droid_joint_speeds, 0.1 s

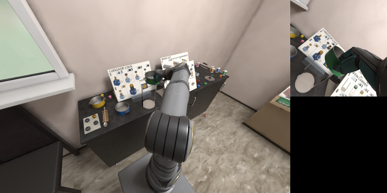R joints 82 -11 32 108 61 52 -73, 436 -209 310, 35 0 -94, 94 -3 35, 0, tips 13 33 104, 17 45 104, 4 44 103. Torso joints 500. Base. Head -30 42. Camera 12 117 654, 64 -37 -67, -50 -87 0

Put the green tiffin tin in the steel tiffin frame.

[-0.14, 0.30, 0.19, -0.08, -0.12, -0.44, 0.07, 1.00, 0.000, 0.000, 0.000, 0.000, 0.000, 0.000, 0.000, 0.000, 0.000, 0.000, 0.000, 0.000, 0.00, 0.00, 0.00]
